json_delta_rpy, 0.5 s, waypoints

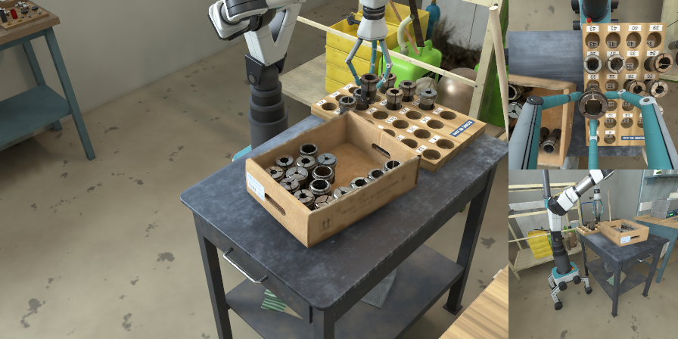R 500 -35 966, 0 0 -100, 53 85 0, 50, tips 0 -31 199, 27 16 199, -28 16 199. Base. Camera 1325 -1201 1771, -60 50 -62, 68 73 -8

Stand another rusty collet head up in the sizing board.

{"arm": {"position": {"x": -0.9, "y": -0.7, "z": -52.5}, "rotation": {"roll": 0.2, "pitch": -1.0, "yaw": 0.0}, "grip": 0.20, "thumb": {"thumb_x": 0.0, "thumb_y": 19.6, "thumb_z": -4.9}, "index": {"index_x": -25.0, "index_y": -14.7, "index_z": -8.2}, "middle": {"middle_x": 25.7, "middle_y": -15.2, "middle_z": -8.0}}, "base": {"forward": 0.0, "left": 0.1, "turn_left": 0.0}}
